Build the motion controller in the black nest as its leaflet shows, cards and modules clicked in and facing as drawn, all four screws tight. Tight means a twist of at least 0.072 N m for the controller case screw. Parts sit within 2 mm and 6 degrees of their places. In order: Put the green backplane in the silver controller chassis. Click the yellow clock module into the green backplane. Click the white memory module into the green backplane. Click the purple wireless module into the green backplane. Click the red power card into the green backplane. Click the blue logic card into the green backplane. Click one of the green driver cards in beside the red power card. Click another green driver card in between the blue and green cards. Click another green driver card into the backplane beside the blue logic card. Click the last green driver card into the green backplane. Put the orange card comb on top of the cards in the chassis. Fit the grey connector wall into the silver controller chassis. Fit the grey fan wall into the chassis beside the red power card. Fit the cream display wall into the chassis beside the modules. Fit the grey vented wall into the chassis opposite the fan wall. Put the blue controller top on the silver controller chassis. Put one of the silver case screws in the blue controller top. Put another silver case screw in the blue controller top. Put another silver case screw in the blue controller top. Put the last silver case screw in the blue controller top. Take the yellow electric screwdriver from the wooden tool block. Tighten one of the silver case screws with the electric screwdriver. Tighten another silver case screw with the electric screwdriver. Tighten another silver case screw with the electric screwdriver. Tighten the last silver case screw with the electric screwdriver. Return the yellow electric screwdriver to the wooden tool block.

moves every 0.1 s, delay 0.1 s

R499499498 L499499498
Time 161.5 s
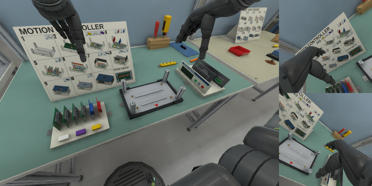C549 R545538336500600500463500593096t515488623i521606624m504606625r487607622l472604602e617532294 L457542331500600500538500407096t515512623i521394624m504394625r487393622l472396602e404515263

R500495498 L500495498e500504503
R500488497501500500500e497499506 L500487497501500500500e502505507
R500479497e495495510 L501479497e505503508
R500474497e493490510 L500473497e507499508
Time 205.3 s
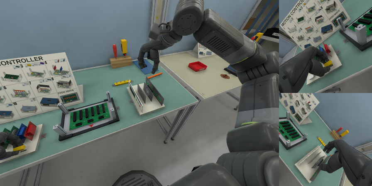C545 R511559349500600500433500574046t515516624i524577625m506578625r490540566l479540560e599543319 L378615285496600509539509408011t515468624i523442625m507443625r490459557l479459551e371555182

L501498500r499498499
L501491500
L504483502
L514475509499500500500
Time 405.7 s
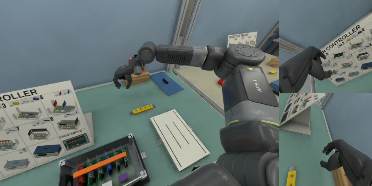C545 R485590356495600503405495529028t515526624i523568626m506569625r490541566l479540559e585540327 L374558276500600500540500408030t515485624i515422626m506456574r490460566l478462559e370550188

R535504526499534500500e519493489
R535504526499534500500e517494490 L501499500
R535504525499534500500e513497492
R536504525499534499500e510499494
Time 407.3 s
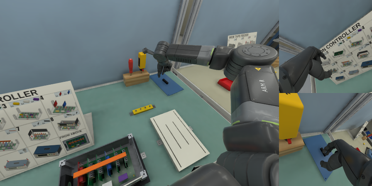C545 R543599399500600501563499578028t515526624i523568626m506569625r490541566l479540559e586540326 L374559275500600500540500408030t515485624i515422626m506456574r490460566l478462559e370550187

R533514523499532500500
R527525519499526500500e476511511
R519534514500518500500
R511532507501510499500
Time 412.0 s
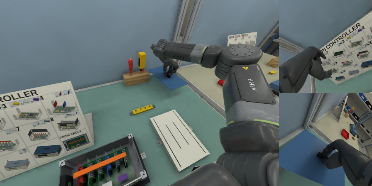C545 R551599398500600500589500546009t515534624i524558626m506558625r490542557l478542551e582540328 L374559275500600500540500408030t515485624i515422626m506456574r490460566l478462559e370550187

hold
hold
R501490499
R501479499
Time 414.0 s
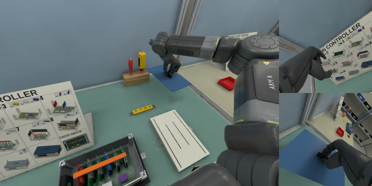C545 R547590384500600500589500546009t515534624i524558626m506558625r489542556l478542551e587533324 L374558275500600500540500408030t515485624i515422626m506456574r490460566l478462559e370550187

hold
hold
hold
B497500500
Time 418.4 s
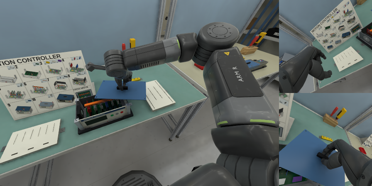C545 R473593352500600500495499600009t515534624i524558626m506558625r489542556l478542551e552528331 L374559275500600500540500408030t515485624i515422626m506456574r490460566l478462559e370550187

R449505477501477501500e467505500
R457503480500480501500e472505499
R469501486500485501500
R480501491500490501500
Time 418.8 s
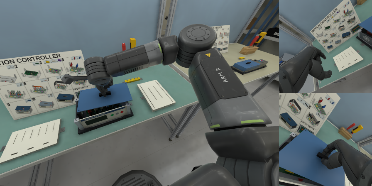C545 R454595343500600501466499594009t515534624i524558626m506558625r489542556l478542551e541530331 L374558275500600500540500408030t515485624i515422626m506456574r490460566l478462559e370550187

R492499496
R498498499
hold
hold
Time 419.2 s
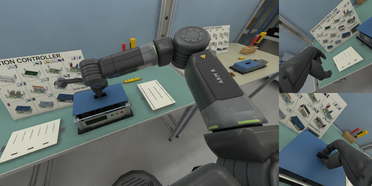C545 R451595343499600501463499593009t515534624i524558626m506558625r489542556l478542551e539531331 L374558275500600500540500408030t515485624i515422626m506456574r490460566l478462559e370550187

hold
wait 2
R503498500
hold
hold
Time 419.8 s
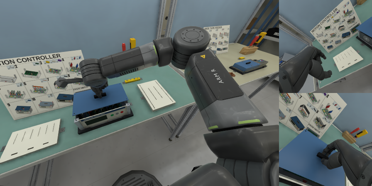C545 R452595343499600501463499593009t515534624i524558626m506558625r489542556l478542551e539531331 L374558275500600500540500408030t515485624i515422626m506456574r490460566l478462559e370550187

hold
R503499494
R505501489
R506502487
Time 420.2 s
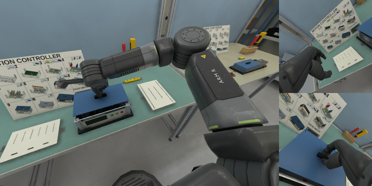C545 R452596341499600501463499593009t515534624i524558626m506558625r489542556l478542551e540531331 L374558275500600500540500408030t515485624i515422626m506456574r490460566l478462559e370550187

R505503489500499501500
R504505493
R502505497
R501505499
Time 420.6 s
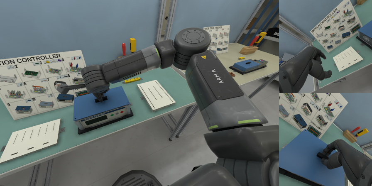C545 R453598338498600501462498593009t515534624i524558626m506558625r489542556l478542551e540532331 L374558275500600500540500408030t515485624i515422626m506456574r490460566l478462559e370550187

R501504499
hold
hold
R502498499
R501497500
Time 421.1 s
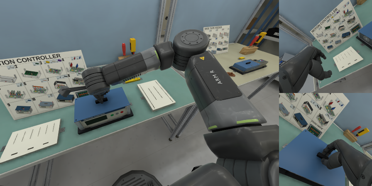C545 R453600338498600501462498593009t515534624i524558626m506558625r489542556l478542551e540533331 L374558275500600500540500408030t515485624i515422626m506456574r490460566l478462559e370550187

R501496500500501500500
R501497499
hold
hold
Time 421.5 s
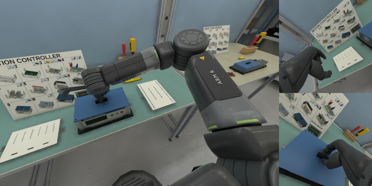C545 R453599338498600501463499593009t515534624i524558626m506558625r489542556l478542551e540533331 L374558275500600500540500408030t515485624i515422626m506456574r490460566l478462559e370550187

R501499500e498498499
R501500500e498497499
hold
hold
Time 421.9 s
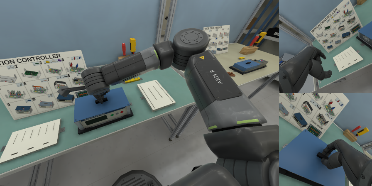C545 R453600338498600501463498593009t515534624i524558626m506558625r489542556l478542551e539532331 L374559275500600500540500408030t515485624i515422626m506456574r490460566l478462559e370550187

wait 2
R501500499t502515495i499492497m500493497
Rt501505499i500497499m500498499
Rt500499500i500501500m500501500
Rt500499500i499501500m500501500
Rt500498500i499502500m500502500
Rt500498500i500502500m500502500
Rt500494500i500507500m500505500r500499501l500499501
Rt501493500i500508499m500505500r501497503l500499504
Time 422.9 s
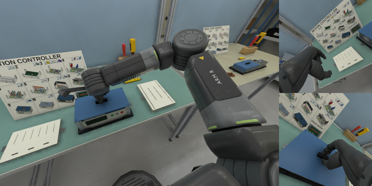C545 R453600338498600501463499593014t514532624i523561626m506562625r489542556l478542551e539532331 L374559275500600500540500408030t515485624i515422626m506456574r490460566l478462559e370550187

Rt501492500i500508499r500499506l500499503
Ri500503500r500499505l501499505
R502498500t500495501i500499500l501499504
R502492500t500499501i500501500r500500505l501499505
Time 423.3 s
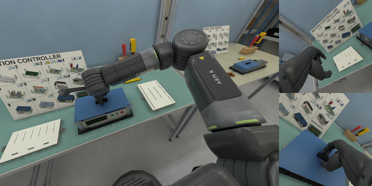C545 R453600338498600501463499593027t515525624i523569625m506566625r490540562l478540556e539532331 L374559275500600500540500408030t515485624i515422626m506456574r490460566l478462559e370550187

R501485500t500508499i500498499m500497499r500500503l500500502
R501481500t501517496i500495498m500493497r500501499l500500498
R501482500t500502500i500500501m501501500r500500501l500500501
R501488500t500499501i500502501m500502501r500500501l500500501
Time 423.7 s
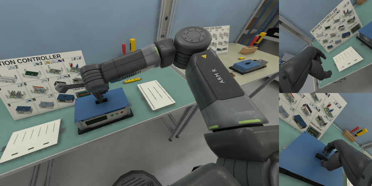C545 R453595338498600501463498593014t516535622i523565624m506562623r490540564l478539558e540530331 L374559275500600500540500408030t515485624i515422626m506456574r490460566l478462559e370550187

Rt499493502i500501501m500505502r500500502
Rt500496501
hold
hold
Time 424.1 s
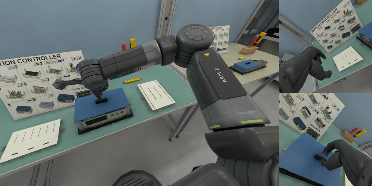C545 R453593338498600501463499593024t515527624i523566625m506567625r490540566l478539559e540529330 L374559275500600500540500408030t515485624i515422626m506456574r490460566l478462559e370550187

Rt500498500i500502501m500499499
Rt499491502i499512503m500492494
Rt499477502i497524502m499481478
Rt501470500i494531499m500480463
Rt501472497i494524497m500487463
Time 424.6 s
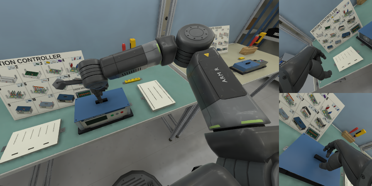C545 R453593338498600501463499593048t514506627i520591628m505547602r490540566l478539559e540529331 L374559275500600500540500408030t515485624i515422626m506456574r490460566l478462559e370550187

Rt501481496i495515496m501495476
hold
Rt500496499m500500495
Rm500501496
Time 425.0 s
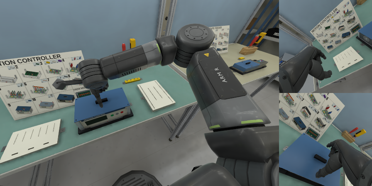C545 R453593338498600501463499593071t515488623i515606624m506543577r490540566l478539559e540529331 L374559275500600500540500408030t515485624i515422626m506456574r490460566l478462559e370550187

hold
R502494501t500503501i500497501 L502500503500501498500
R502486503 L502503510501502496500
R506484514t500505501i500496501 L502509522502505491500
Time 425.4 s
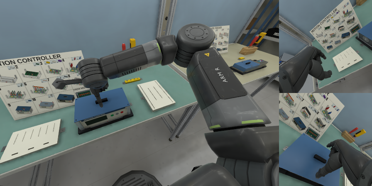C545 R453590338498600501463498593069t515489624i515603624m506544575r490540566l478539559e541528330 L374559277503600500539499408030t515485624i515422626m506456574r490460566l478462559e370550188

R513490531t500509501i500492501e516498501 L502515534503507486500
R520498548501500500500t500512500i500487499e523503503 L502520545505509481500
R523505557t500511497i500487495 L502523553506511478500
R524510559501499500500t500510492i500488488 L502525557506512477500
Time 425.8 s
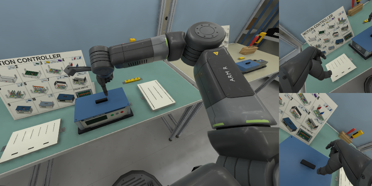C545 R460589355498600502463498593049t516503624i516589624m506544574r490540566l478539559e549529331 L376567294528596504526496403030t515485624i515422626m506456574r490460566l478462559e368548196

R523512560t500512485i500488484 L502526558506512476500
R523512559t501510485i501490488 L503525554506511478500
R524513559502500501500t501511490i501490494e510514504 L503525547506509480500
R524513558t501511496i501491499 L503522535505507485500
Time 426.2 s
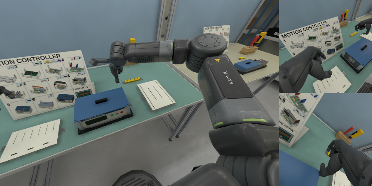C545 R469594380498600502462497592027t517516608i516574608m506544574r490540566l478539559e556537333 L378578316557582503509497400030t515485624i515422626m506456574r490460566l478462559e367551216

R524513557502499500500t501510499i502488500 L502518520503504491500
R522518553502499500500t501509499i501495500 L502512508
R519526546i501495500 L502505502501500499500
R514536534t500504500i500497500
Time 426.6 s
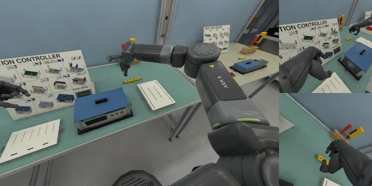C545 R478602402499600504461496592011t518528606i518565608m506543574r490540566l478539559e554545334 L378583322564577503505499400030t515485624i515422626m506456574r490460566l478462559e367554222

R509542520t499497500i500498499e490525502
R503539508t499498499i500495498m500500497r500500498l501500498e492519501 Le501496502
R501530501t500502500i500499500m501500500r500500501l501500500 L501498499
R501518499m500500501r500500501
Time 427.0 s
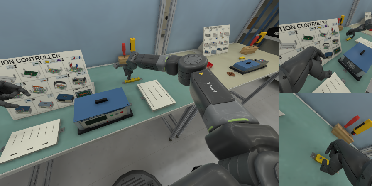C545 R480618408498600504461495592009t517528606i518561607m506543573r490540565l479539558e551553335 L378583322564577503505500400030t515485624i515422626m506456574r490460566l478462559e367553221

Rt501504501r500500501
Rt500501499i500498499m500501500r500500499
R500499499t500501500i499500500r500500499
Rt500501500i500501500r500500501
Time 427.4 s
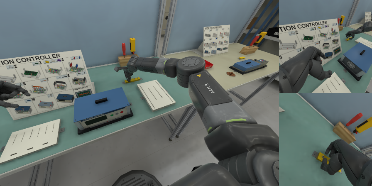C545 R480620408498600505461495592006t517531606i518561607m506544574r490540566l479539559e551555335 L378583322564577503505500400030t515485624i515422626m506456574r490460566l478462559e367553221

Ri500501500m500500501r500500501
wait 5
L502498499
hold
hold
hold
R501504500
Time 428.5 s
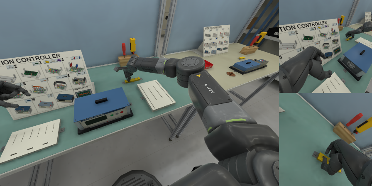C545 R480620408498600505461495592005t517533606i518562607m507544575r490540566l479539559e551555335 L378583322564577503505500400030t515485624i515422626m506456574r490460566l478462559e367553221

R501509500t500502500i500498501
Rt500504500i500496501
R502502499t500504500i500495500
Rt500503500i501494500
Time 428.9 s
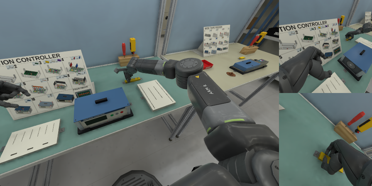C545 R480623408498600505461495592000t517536606i518558608m507544575r490540566l479539559e551556335 L378583322564577503505500400030t515485624i515422626m506456574r490460566l478462559e367553221

Ri501494500
Rt500497499i500499499
Rt500500498i500498498m500500498r500500498l500500499
Rm500500497r500500497l500500497
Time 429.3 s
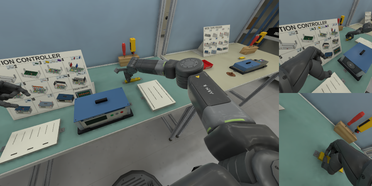C545 R480623408498600505461495592000t517535606i519555607m507544574r490540566l479539559e551556335 L378583322564577503505500400030t515485624i515422626m506456574r490460566l478462559e367553221

Rt501503499i501497499m500500497r500500497
Rm500500497r500500497l500500497
Rm500500497r500500497
Rt500503499m500500497l500501498
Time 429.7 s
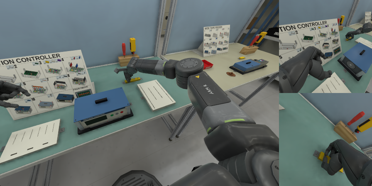C545 R480623408498600505461495592000t518535606i519555608m507544570r490540562l479540556e551556335 L378583322564577503505500400030t515485624i515422626m506456574r490460566l478462559e367553221

Rm500500497r500501498l500501498
Rm500500497
hold
R501497500r500501499
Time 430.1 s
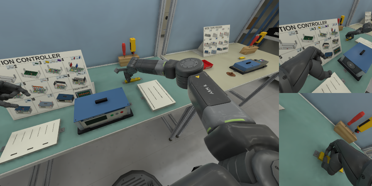C545 R480623408498600505461495592000t518536606i519555608m507544566r490541560l478541554e551556335 L378583322564577503505500400030t515485624i515422626m506456574r490460566l478462559e367553221

R501495500
R501492500
R501492499
R501492499
